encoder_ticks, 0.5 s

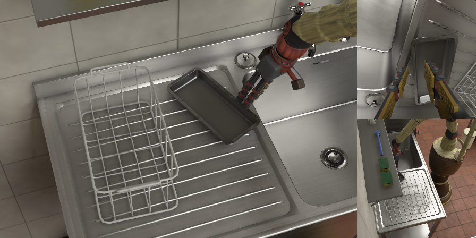R joints -5 17 40 83 31 33 -41, 650 135 87, 15 29 -94, -37 90 22, 36. Torso joints 302. Camera -269 656 1350, 57 -19 -80, -31 -95 1
1989,2241,2500,2993,2396,2424,1587,36,302

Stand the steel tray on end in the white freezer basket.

1979,2293,2520,2956,2425,2393,1554,36,302
